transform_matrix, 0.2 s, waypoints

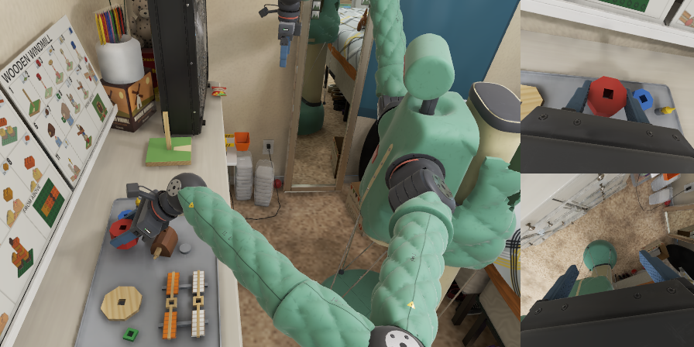R 493 -225 1239, 0 0 -100, 0 -100 0, 110. L 792 468 1042, 78 11 -61, 14 -99 0, 56. Base. Camera 404 1045 1714, 9 -79 -61, -99 -15 5
right matrix: 1.000 0.000 -0.002 0.493 0.000 -1.000 -0.002 -0.225 -0.002 0.002 -1.000 1.239; gripper: 0.110
left matrix: 0.608 0.142 0.781 0.792 0.085 -0.990 0.114 0.468 0.789 -0.003 -0.614 1.042; gripper: 0.056
base: 0.000 0.000 0.000

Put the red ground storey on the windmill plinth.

right matrix: 1.000 0.000 -0.002 0.493 0.000 -1.000 0.000 -0.226 -0.002 0.000 -1.000 1.239
left matrix: 0.615 0.029 0.788 0.796 0.016 -1.000 0.024 0.436 0.788 -0.003 -0.615 1.069; gripper: 0.048
